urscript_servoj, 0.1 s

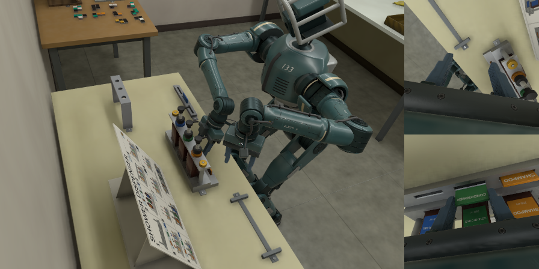R joints 98 -5 -105 81 -100 75 -90, 475 106 56, 34 -1 -94, 1 100 0, 55. L joints 126 57 -113 89 109 -98 73, 470 350 231, 0 0 -100, 68 -73 0, 63. Torso joints 292. Base. Camera 909 898 995, -34 -63 -69, -91 40 9
servoj([1.7043, -0.0929, -1.8359, 1.4161, -1.7495, 1.3060, -1.5748]) # right
rq_move(128) # right
servoj([2.1988, 0.9961, -1.9693, 1.5544, 1.8982, -1.7191, 1.2671]) # left
rq_move(110) # left
set_torso([0.292])
set_base([0.000, 0.000, 0.0000])

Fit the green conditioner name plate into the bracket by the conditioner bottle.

servoj([1.7008, -0.0938, -1.8385, 1.4145, -1.7520, 1.3037, -1.5742]) # right
rq_move(142) # right
